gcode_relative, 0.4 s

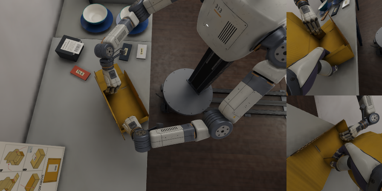R 601 -150 828, 36 2 -93, -6 100 0, 1, tips 14 38 125, 19 55 125, 4 54 125, -13 52 120, -28 51 109. L 607 89 796, 1 4 -100, 5 100 4, 4, tips 15 -43 122, 21 -61 124, 4 -63 123, -12 -64 121, -27 -64 109. Base. Camera 662 229 1728, -19 -26 -95, -83 55 1

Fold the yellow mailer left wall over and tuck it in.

T1 G91 G1 X-8.1 Y1.3 Z38.3 A0.0 B0.1 C-0.2 S4.7
T1 M100 (thumb) -0.1 -1.8 0.1
T1 M100 (index) 2.0 -0.2 0.3
T1 M100 (middle) 0.0 -0.4 0.6
T1 M100 (ring) -0.2 -0.2 1.7
T1 M100 (little) 0.5 0.8 -0.3
T2 G91 G1 X0.4 Y0.3 Z-0.5 A0.0 B0.0 C0.0 S0.0
